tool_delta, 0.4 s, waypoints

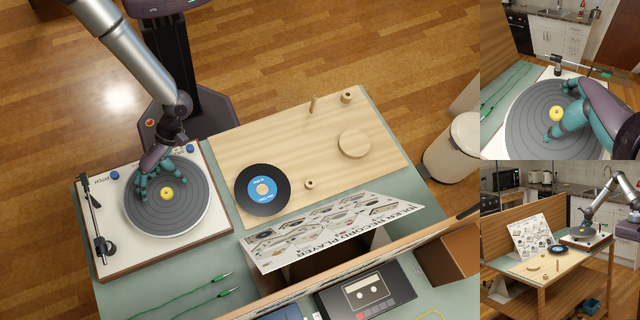R -212 998 383, 22 86 -47, -91 0 -42, 96, tips 15 -12 123, 23 105 124, 6 102 125, -10 40 66, -22 39 60. Base. Camera 1161, 0 91 42, 100 0 0

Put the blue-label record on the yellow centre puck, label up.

R502485493504501508479t500514501i500484501m500491500r500500500l500500500 B500500500
